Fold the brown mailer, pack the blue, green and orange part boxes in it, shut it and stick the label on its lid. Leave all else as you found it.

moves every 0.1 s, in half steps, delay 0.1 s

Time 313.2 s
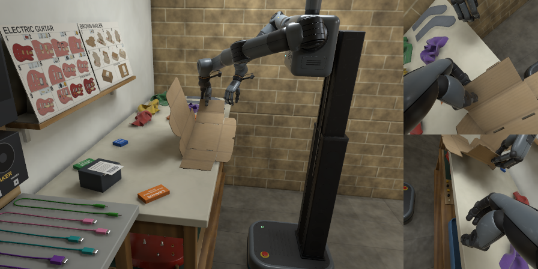C521 R550623718507599507430510430031t517523624i526571625m506571624r485571621e613502728 L508616662495593463488462408000t517463624i524450625m506448624r487447621e544533584

L501536502508500499500
L501536502511500500500
L501536502511500500500
L500534500508500499500
L501536502510500499500
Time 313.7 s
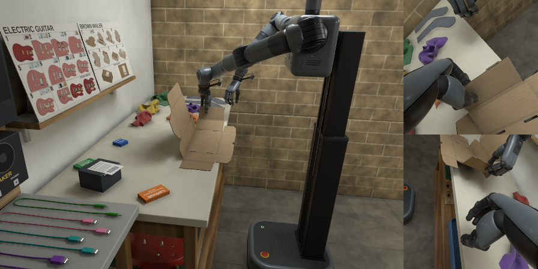C521 R550623718507599507430510430031t517523624i526571625m506571624r485571621e613502728 L508627663496595470488470405000t517463624i524450625m506448624r487447621e548539585

L501536502510500499500
L501534502508500499500
L500520500506500500500
L500506500
hold
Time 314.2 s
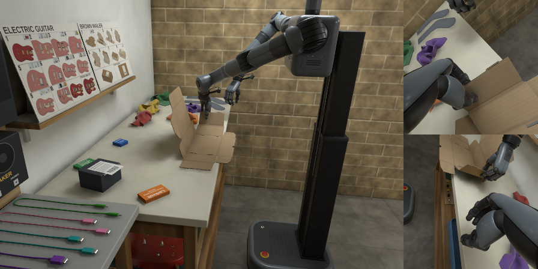C521 R550623718507599507430510430031t517523624i526571625m506571624r485571621e613502728 L508633663497597476488475404000t517463624i524450625m506448624r487447621e551543587

hold
hold
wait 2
L499498503
hold
hold
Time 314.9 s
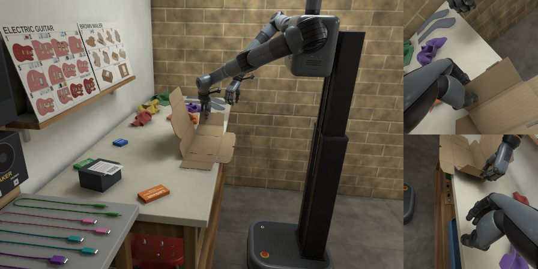C521 R550623718507599507430510430031t517523624i526571625m506571624r485571621e613502728 L508633663497597476488475404000t517463624i524450625m506448624r487447621e552542588

hold
L500502500t502487496i499511496m500502499r500502499
L499502503503500501500t500501500i500501500m500501500r500501500
L499500504504500501500i500499500m500499500r500499500
Lt500501500i500498500m500498500r500498500
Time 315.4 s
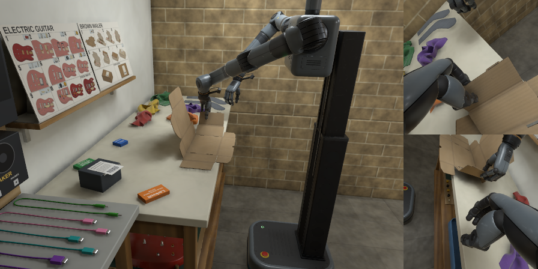C521 R550623718507599507430510430031t517523624i526571625m506571624r485571621e613502728 L508633664497597477488477404001t517466624i524448625m506447624r487446621e552543588

L501502502t500501500i500498500m500497500r500497500
L501502502504500499500t500501499i500495500m500496500r500496500
L501500504t501506499i501487499m500491500r499491500
L499500503t501512499i502480498m500487500r499492499
L501500502503500501500t501519499i503474495m500483501r499489500
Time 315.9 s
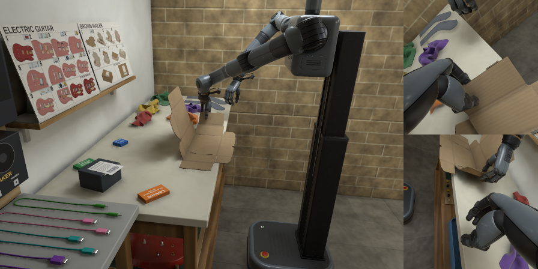C521 R550623718507599507430510430031t517523624i526571625m506571624r485571621e613502728 L508634665497598479488478403018t517472623i525438625m506438624r486438621e554543590

L501500504504500501500t500518499i503473495m500482500r499487500
L501502502t499510500i501486500m500486500r499488501
L501502502502500499500t499503501i500497503m500492500r499488500
L501500502502500499500i500504503
L501500504502500499500
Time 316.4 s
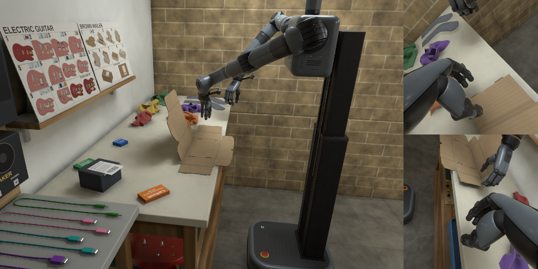C521 R550623718507599507430510430031t517523624i526571625m506571624r485571621e613502728 L508634666498598481488481403054t517488624i527417624m506419625r485421621e553543589

L501500502502500499500
L499496503503500501500
L497482499506500500500
L502466495512500498500e444492427
L501456491514500497500e445486424
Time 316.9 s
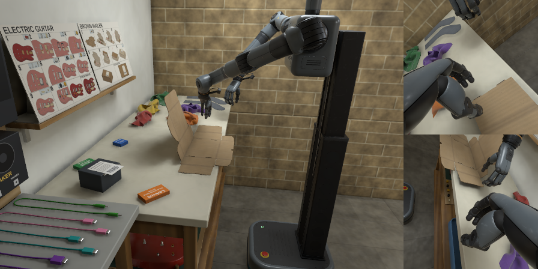C521 R550623718507599507430510430031t517523624i526571625m506571624r485571621e613502728 L508630666498599486488486402052t517488624i527419624m506419625r484419621e547543581

L503448484514500497500e453482423
L504440475512500498500
L504436469512500498500
L504436471512500498500
L503456480
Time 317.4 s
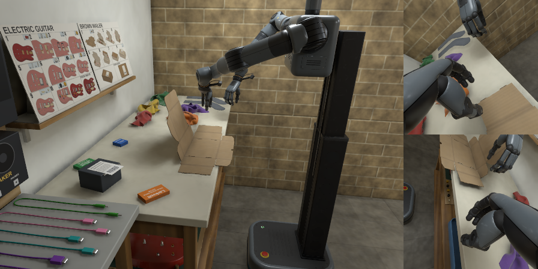C521 R550623718507599507430510430031t517523624i526571625m506571624r485571621e613502728 L509614660499600498488498401052t517488624i527419624m506419625r484419621e536537559

hold
hold
hold
L500500500
hold
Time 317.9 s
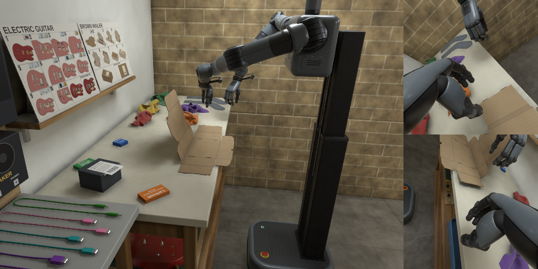C521 R550623718507599507430510430031t517523624i526571625m506571624r485571621e613502728 L509612660499600499488499401052t517488624i527419624m506419625r484419621e535536557

R495492493500502500500t500495500i500504500m500504500r500505500 L498496482502500499500
R484480480500506500500t500490500i501510500m500510500r499510500 L494486443504496501500
R476470468499508503500t500485500i501515500m500515500r499513500 L490478408506492500500e489482398
R472466463499508503500t500486500i501514500m500514500r499514500 L489478393506490498500e497478391
R474466463501508502500 L491478393506490498500e508480393
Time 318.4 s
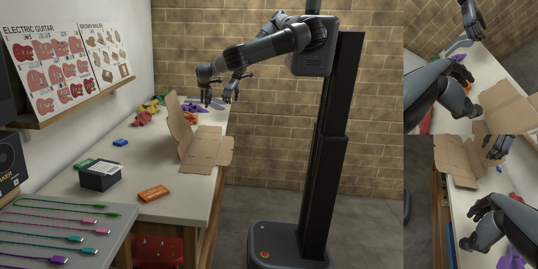C521 R546618712507600506426509433059t517510624i527585625m506585624r484584621e614499727 L507608643499600503493502400052t517488624i527419624m506419625r484419621e534533538

R473466465501508502500 L491478397506490500500e516478397
R475468466499508503500 L491478399504492501500e524480402
R475468466499510503500 L490478400504492499500e531478408
R473468465499510503500 L489478398506490498500e537474413
R472468463499508503500 L489478398506490498500
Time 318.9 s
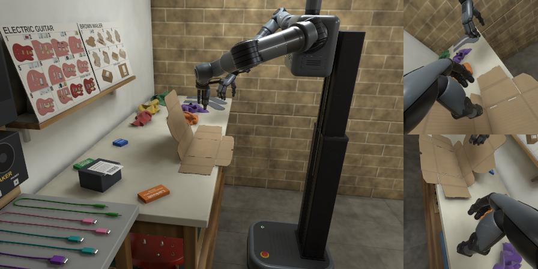C521 R538609703506600505421507440067t517505624i527588625m506589624r484589621e616496727 L504602614498600508502508400052t517488624i527419624m506419625r484419621e541527511

R473468461499508503500 L488478396506492498500
R473470461497508503500 L484480397504492499500
R474472463497508503500 L481482400504490499500
R474474463499508503500 L475486401506490498500
R475474460499508503500 L471490400506492500500e543482459
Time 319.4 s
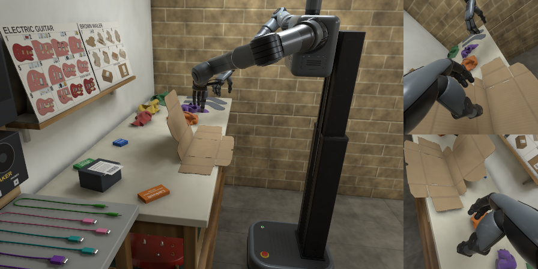C521 R531600692504600503416505446067t517505624i527588625m506589624r484589621e615496727 L500596586498599514511514402052t517488624i527419624m506419625r484419621e555520492

R475474460499508503500 L465492402504492501500e537484468
R472474459499508503500 L459494402504490499500e530492477
R472476459498508501500 L457498403506490498500e522494484
R474478458498508501500 L457498405506492498500e521502486
R474478456499508503500 L455498405504492501500e516506490
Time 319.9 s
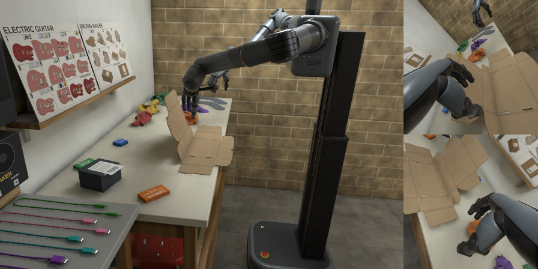C521 R524594680503600502412503452067t517505624i527588625m506589624r484589621e611498727 L489595559497598519520519404052t517488624i527419624m506419625r484419621e563518486

R474476458499508503500 L455500405504490501500
R476476458499506503500 L455496404504490499500
R474476458499506503500 L455498404504492499500
R474478456499508503500 L455498405506492500500
R474478456499508503500 L456500407506490500500e486514514
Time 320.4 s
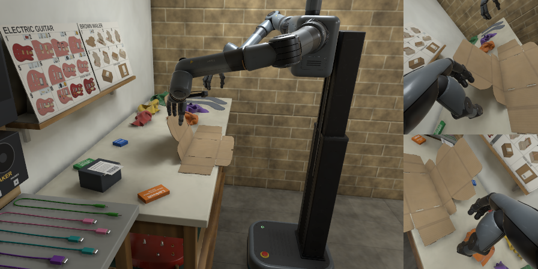C521 R516587668501600501409501459067t517505624i527588625m506589624r484589621e604502727 L476594533495597524528524407052t517488624i527419624m506419625r484419621e564522486

R476478458499506503500 L455498405504490501500e475514520
R479482465499506503500 L463498420503492501500e469516522
R489490481 L481500458
L494498489500498500500
hold
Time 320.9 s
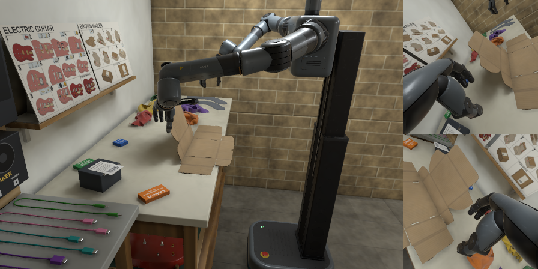C521 R512583661500600500407500462067t517505624i527588625m506589624r484589621e599504726 L469594516493596527533528410052t517488624i527419624m506419625r484419621e559525490

hold
hold
hold
L501502497
L501502497
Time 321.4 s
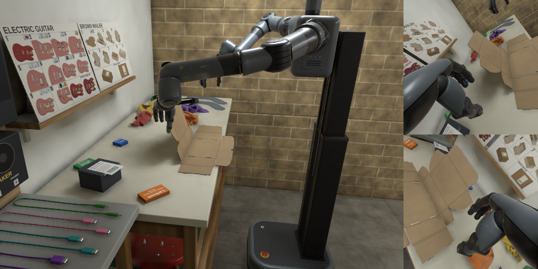C521 R512583661499600500407499462067t517505624i527588625m506589624r484589621e599504726 L469594517493596527533527410052t517488624i527419624m506419625r484419621e559525490

hold
hold
hold
R500504500 L500504500
R500514500e497506499 L500514500e500512500
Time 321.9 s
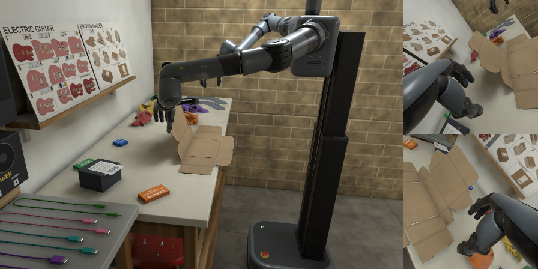C521 R512584661499600500407499462067t517505624i527588625m506589624r484589621e599504726 L469594517493596527533527410052t517488624i527419624m506419625r484419621e559525490

R500524500e497518499 L500524500e500524500
R500532500e500532500 L500532500e500534500
R500540500e498540501 L500540500e498540501
R500548500e497546499 L501548502e499546503
R500548500e498544501 L501546502e499544503
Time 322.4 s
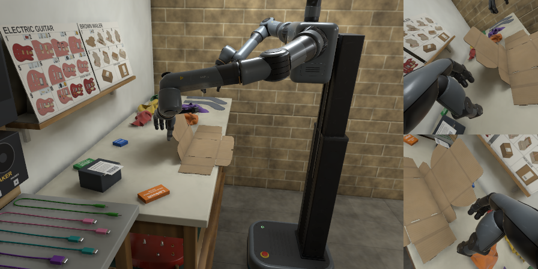C521 R512594661500600500407500462067t517505624i527588625m506589624r484589621e598513726 L469605517493596527533527410052t517488624i527419624m506419625r484419621e559535491

R500538500e500536500 L500538500e498536501
R500536500e500536500 L499534498e500534500
R502534499e500536500 L499534498e500536500
R501534502e500534500 L502534499e499534498
R501538502e500538500 L501538502e500538500
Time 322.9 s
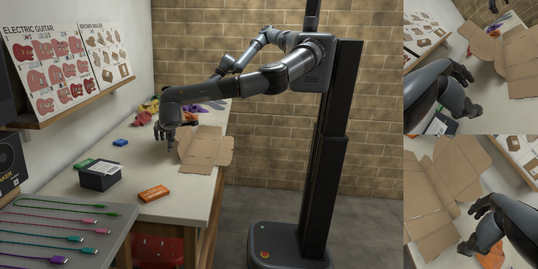C521 R512604661499600500407499462067t517505624i527588625m506589624r484589621e598523726 L469615517493596527533527410052t517488624i527419624m506419625r484419621e558545491

R500534500e500536500 L500536500e500536500
R500532500e500534500 L500534500e500534500
R500534500e500534500 L500532500e500534500
R500532500e500532500 L502532499e500534500
R500532500e500532500 L500532500e500532500
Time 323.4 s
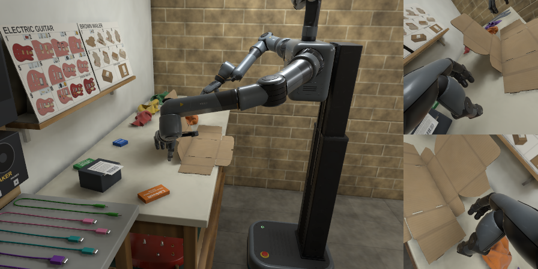C521 R512614661499600500407499462067t517505624i527588625m506589624r484589621e598533726 L469625517493596527533527410052t517488624i527419624m506419625r484419621e559555491

R502534499e500534500 L500534500e500534500
R500536500e500534500 L500534500e500534500
R500534500e500534500 L500534500e500534500
R500534500e500536500 L500534500e500536500
R500532500e500534500 L500532500e500534500
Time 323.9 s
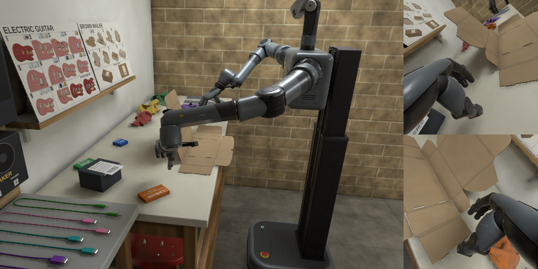C521 R512624661499600500407499462067t517505624i527588625m506589624r484589621e598542726 L469635517493596527533527410052t517488624i527419624m506419625r484419621e559565491

R500532500e500534500 L501532502e500532500
R500530500e500532500 L500530500e499530498
R503536501e500536500 L500534500e499536498
R502540499e500538500 L500538500e500540500
R500534500e500536500 L502536499e500538500
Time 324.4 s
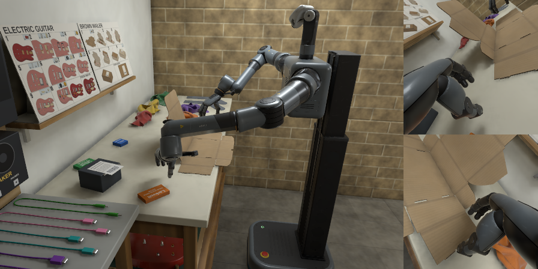C521 R512634661500600500407500462067t517505624i527588625m506589624r484589621e598552726 L469644517493596527533527410052t517488624i527419624m506419625r484419621e559574491

R498526501e502530499 L500528500e501530497
R500516500e502522499 L500516500e501522496
hold
hold
hold
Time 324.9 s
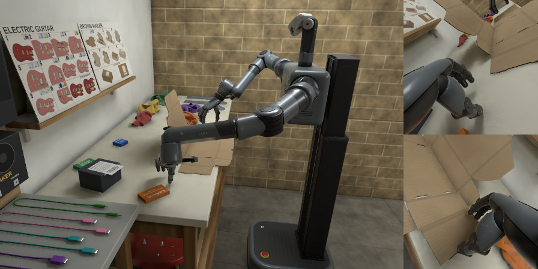C521 R512637661499600500407499462067t517505624i527588625m506589624r484589621e599557725 L469648517493596527533527410052t517488624i527419624m506419625r484419621e559579490

hold
R500502500
Lt510491500i501490500m500490500r499491500
Lt516483501i500494501m500485501r499485500
Lt516471495i501485499m500485501r499485499
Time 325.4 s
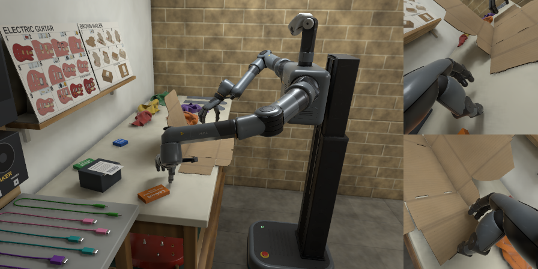C521 R512637661499600500407499462067t517505624i527588625m506589624r484589621e599557726 L469648517493596527533527410053t525481625i527412625m506411625r484411621e559579490

Lt510466488i501485498m500485499r499485498
Lt505466485i502485497m500484498r499485497
Lt502470480i502485496m500484497r499485496
Lt500474478i502485495m500485496r499485495
Lt499478478i502486494m500485495r499486494
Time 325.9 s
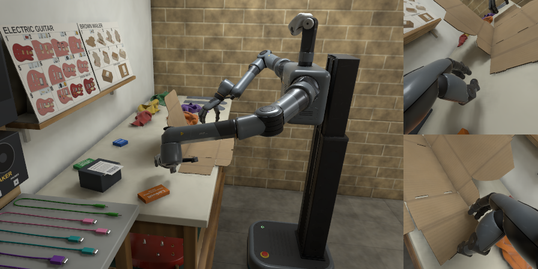C521 R512637661499600500407499462067t517505624i527588625m506589624r484589621e599557726 L469648517493596527533527410028t535433603i530390621m506387623r481388617e559579490

Lt499486485i502486493m500485494r499486493
Li501488493m500485493r499486492
Li501488492m500486492r499487492
Li501491493m500489494r499490494
Lt500499500i501491493m500492496r499493495
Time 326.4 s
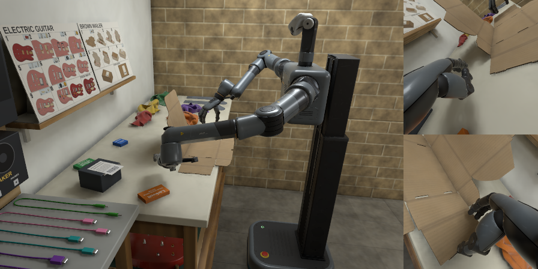C521 R512637661499600500407499462067t517505624i527588625m506589624r484589621e599557726 L469648517493596527533527410035t535419588i532370609m506364612r479367606e559579490

R500506500 L498502507500502500500t500500501i501492492m500494497r499494496
R501524497 L489506534499508498500t500500502i501493493m500495497r499495496
R501540496499500498500 L478508563499514498500t500500502i501495495m500495497r500496497
R497542499 L476508575499518498500t500500502m500496497r500496497
R497536499 L481506577501520497500i501495495m500496498r500497497
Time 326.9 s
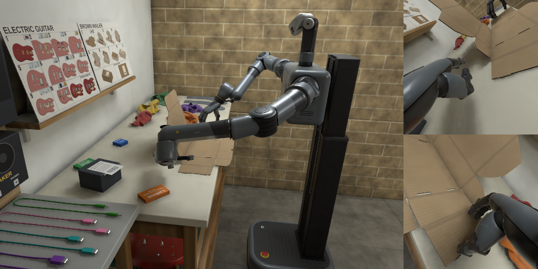C521 R512644660500600500407500462067t517505624i527588625m506589624r484589621e596561725 L466650528497596527524527407044t535419591i533361601m506355608r478359600e552582497

R500528500 L487502577501522496500i501496495m500496498r500497497
R504522499 L495500574501524496500i501496495m500497498
R502518499 L504500575501522496500i500498497m500496496e464500549
R500518500 L511502577500520494500i500500499m500496495e476498539
R502524499m500501501 L518502574501520496500m500496497e487502522
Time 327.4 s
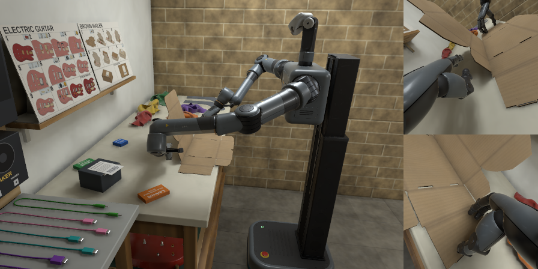C521 R512649660499600499407499462067t517505624i527588625m506588624r484589621e595564725 L466650549508596527505527404049t535419591i533357596m506349603r478356597e542584511

R503530501 L523502564501516497500
Ri500502500m500502501 L511502536499508498500
R505532502t500501500m500503501 L501504510
Ri500503500 Lt500500501m500499499
Rm500504501
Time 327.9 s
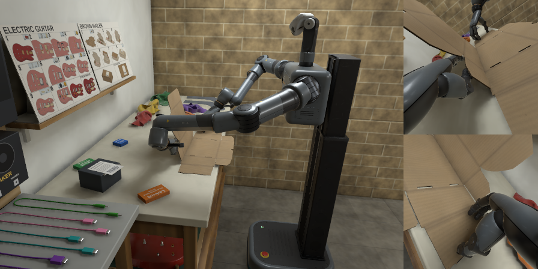C521 R512649660499600500407499463067t517504623i527587625m506587624r484589621e595565725 L469650558511596527498527404050t535419592i533357596m506346601r478356597e542584511

Li500501502
Rt500502501i500504500m500504502 Li500502503m500499498
Rm500505502 L492504503i500501502
L491504503i500500499
Ri500502500 Li500499498m500497495
Rt500503500m500506502 Lt500500499
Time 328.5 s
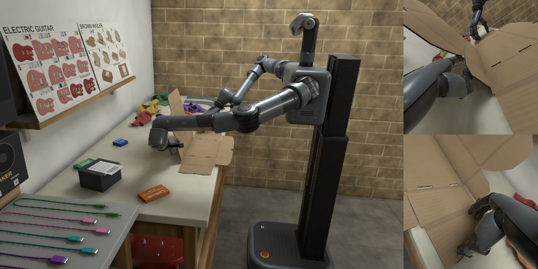C521 R512649660499600500407499463069t517503624i528590625m506587624r484589621e595565725 L469650558511596527499527404049t535419592i533359598m506348603r478356597e542585512

R505532502i500499500m500507502 Li500499499
Ri500498500
Rm500508502 L504500499500500500500
Rt501504501i500498500 L520496495499500503500
Ri500498500m500509502 L534492494496498506500
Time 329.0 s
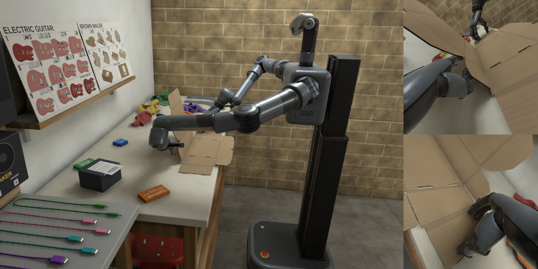C521 R512649660499600500407499463068t517503623i527590625m506587624r484589621e595565725 L471649557510596526498527404050t535419591i533357596m506347601r478356597e544584508

L542490493492498507500
L542490491489496506500t501501503
Rt501504500m500510502 L540494492486494507500t501500503i500501501
L538496493482494509500t501498502i500500501e541456454
L531496493482494509500
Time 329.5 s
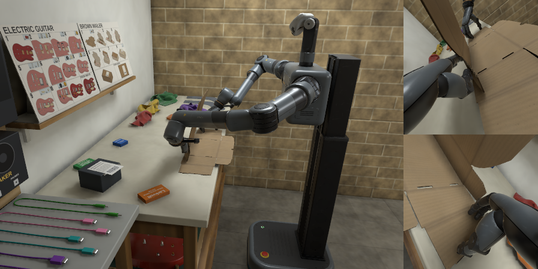C521 R512649660499600500407499462067t516504624i527588625m506587624r484589621e595565725 L483647554501599514502514401050t535419594i533357597m506347601r478356597e556575492

Rm500511502 L528496494481492507500t501498502
Rt502504500 L525498498479492506500t501502504i500500499
L522498501479494506500t501504504i501496494
Rt504505501m500511502 L520498501478498504500t500505502
Ri500501500 L518500502476498504500
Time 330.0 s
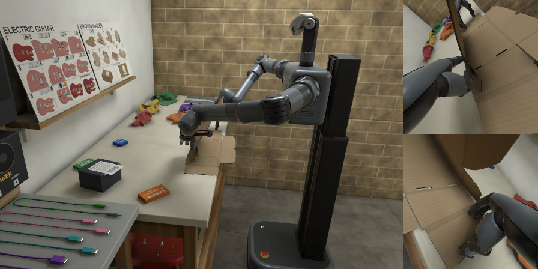C521 R512649659498600500408498461067t513504623i527588625m506588624r484589621e595565725 L490644552494600495508495400052t536420597i533356595m506347601r478356597e562567486

Rt507505501 L513502502474498505500t500504502i501496494
L510502503478500504500i501496494
Rt508505501 Lt500503502i501496494
Rt508504501 Lt500503502i501496494
Rt509504501
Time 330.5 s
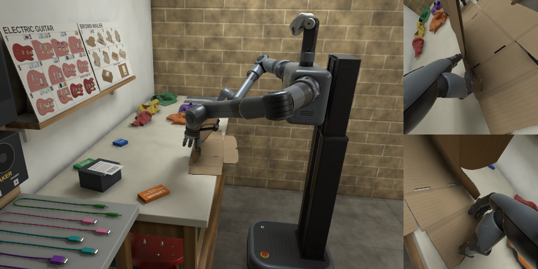C521 R512649659498600500408498461068t514505623i527589625m506590625r484589621e595565725 L492643551491598482511483402057t535423597i534351588m506347601r478356597e563564486

Rt509504501 Li499505506
Rt509504501 L499504503493502498500t500503502i499508511
Rt509504500 L502500506485502499500t501504502i499510512
Rm500507501 L507496508479502501500i499510512
Rt509504500 L509496507477502502500t501503501i499511512
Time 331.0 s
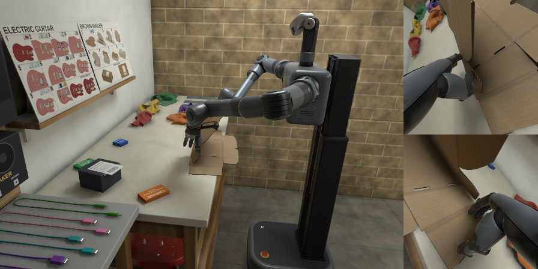C521 R512649659498600500408498461068t517505623i527589625m506591625r484589621e595565725 L494642552490596474511475404059t535427599i533356595m506347601r478356597e562563486

L509496507477502500500t501503501i499510510
Rm500506502 L507492508477502502500t500503501
Rt507503501m500505502 L507496508477504502500i500500501
Rm500505502 L507502508477504502500i501495495
Rt505503501m500505502 L509506507477506502500i501491489
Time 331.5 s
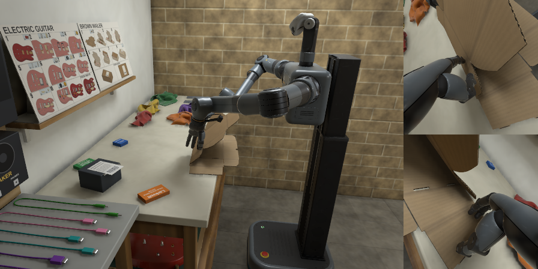C521 R512649659498600500408498461068t519505624i527589625m506590625r484589621e595565725 L496639553487589456512458410059t536430600i533362602m506347601r478356597e559563489

Rm500505502 L512510510477508502500t499500500i501496494e479500518
Rt504504501m500505502 L510510509478508499500i501495494
L507514508i501496494
L504516505
Rt503504500m500505501 L504516505492506496500i501496494
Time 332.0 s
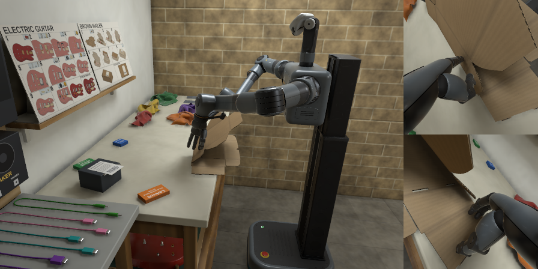C521 R512649659498600500408498461069t519504624i527589625m506590625r484589621e595565725 L497638554484584448512450414061t535430600i533358598m506347601r478356597e557562490

Rt500504500i500498500m500501500
Rt499509500i500495500m500498500
Rt499514500i499492500m500495500
Rt500513500i500494500 Li501496494
Rt500510500i500497500m500497500
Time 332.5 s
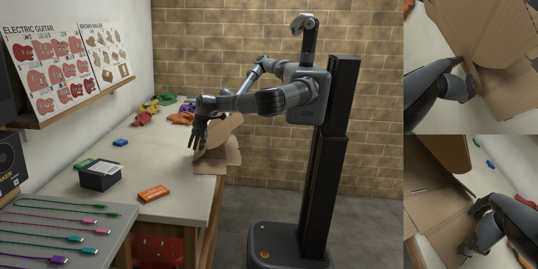C521 R512649659499600500408499462068t517504624i527586624m506590624r484589621e594565725 L498638554484584448511449415062t535430600i533357596m506347601r478356597e557562490

Rt500507500i500499500
hold
Rt501505501i500500501m500498501 Li501496494
hold
Rt501504501i500501501
